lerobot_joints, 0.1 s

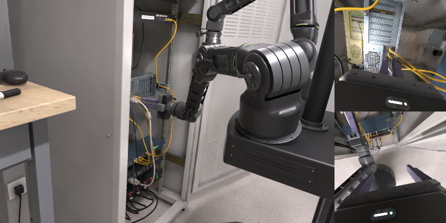R joints 4 6 -4 117 -23 57 5, 428 -299 888, 0 0 -100, 0 -100 0, 110. L joints -39 101 -7 60 44 -70 57, 685 -173 727, 100 0 -4, -4 9 -100, 13. Torso joints 478. Camera -50 819 1111, 49 -81 -33, -84 -54 8
{"right_j1.pos": 4.1, "right_j2.pos": 6.1, "right_j3.pos": -4.0, "right_j4.pos": 116.6, "right_j5.pos": -23.5, "right_j6.pos": 56.7, "right_j7.pos": 4.9, "right_grip.pos": 100, "left_j1.pos": -39.1, "left_j2.pos": 100.8, "left_j3.pos": -6.5, "left_j4.pos": 60.1, "left_j5.pos": 43.7, "left_j6.pos": -69.6, "left_j7.pos": 56.7, "left_grip.pos": 12, "t1.pos": 478.0}

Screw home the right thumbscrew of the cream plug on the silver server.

{"right_j1.pos": 4.1, "right_j2.pos": 5.9, "right_j3.pos": -4.0, "right_j4.pos": 116.5, "right_j5.pos": -23.4, "right_j6.pos": 57.0, "right_j7.pos": 4.8, "right_grip.pos": 100, "left_j1.pos": -36.5, "left_j2.pos": 100.0, "left_j3.pos": -2.8, "left_j4.pos": 60.3, "left_j5.pos": 40.0, "left_j6.pos": -71.3, "left_j7.pos": 79.5, "left_grip.pos": 12, "t1.pos": 476.2}
